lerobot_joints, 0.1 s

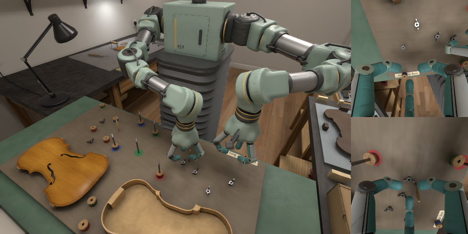R joints 77 -14 -94 62 -132 100 74, 470 167 881, 0 0 -100, -89 46 0, 35, tips 0 -25 132, 22 13 132, -22 13 133. L joints 81 61 -85 112 -130 108 -53, 443 329 960, 0 0 -100, 35 -94 0, 37, tips 0 27 133, 23 -13 133, -23 -13 132. Torso joints 413. Base. Camera 848 338 1392, -69 -38 -62, -48 88 0
{"right_j1.pos": 77.1, "right_j2.pos": -14.1, "right_j3.pos": -94.4, "right_j4.pos": 62.4, "right_j5.pos": -131.5, "right_j6.pos": 100.0, "right_j7.pos": 74.0, "right_grip.pos": 25, "right_thumb_x.pos": 0.0, "right_thumb_y.pos": -25.2, "right_thumb_z.pos": 132.4, "right_index_x.pos": 22.5, "right_index_y.pos": 12.9, "right_index_z.pos": 132.5, "right_middle_x.pos": -22.2, "right_middle_y.pos": 12.6, "right_middle_z.pos": 132.9, "left_j1.pos": 80.7, "left_j2.pos": 61.4, "left_j3.pos": -84.9, "left_j4.pos": 112.3, "left_j5.pos": -129.9, "left_j6.pos": 107.5, "left_j7.pos": -52.8, "left_grip.pos": 26, "left_thumb_x.pos": 0.0, "left_thumb_y.pos": 27.0, "left_thumb_z.pos": 132.5, "left_index_x.pos": 23.1, "left_index_y.pos": -13.4, "left_index_z.pos": 132.9, "left_middle_x.pos": -22.8, "left_middle_y.pos": -13.0, "left_middle_z.pos": 132.4, "t1.pos": 412.9, "forward.pos": 0.0, "left.pos": 0.0, "turn_left.pos": 0.0}

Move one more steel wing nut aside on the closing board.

{"right_j1.pos": 74.6, "right_j2.pos": -14.7, "right_j3.pos": -95.6, "right_j4.pos": 60.0, "right_j5.pos": -131.9, "right_j6.pos": 97.4, "right_j7.pos": 71.6, "right_grip.pos": 25, "right_thumb_x.pos": 0.0, "right_thumb_y.pos": -25.2, "right_thumb_z.pos": 132.3, "right_index_x.pos": 22.5, "right_index_y.pos": 13.5, "right_index_z.pos": 132.6, "right_middle_x.pos": -22.1, "right_middle_y.pos": 12.6, "right_middle_z.pos": 132.9, "left_j1.pos": 80.6, "left_j2.pos": 61.4, "left_j3.pos": -84.9, "left_j4.pos": 112.2, "left_j5.pos": -129.9, "left_j6.pos": 107.5, "left_j7.pos": -52.9, "left_grip.pos": 27, "left_thumb_x.pos": 0.0, "left_thumb_y.pos": 26.7, "left_thumb_z.pos": 132.3, "left_index_x.pos": 23.0, "left_index_y.pos": -13.3, "left_index_z.pos": 132.9, "left_middle_x.pos": -23.0, "left_middle_y.pos": -13.2, "left_middle_z.pos": 132.6, "t1.pos": 412.9, "forward.pos": 0.0, "left.pos": 0.0, "turn_left.pos": 0.0}
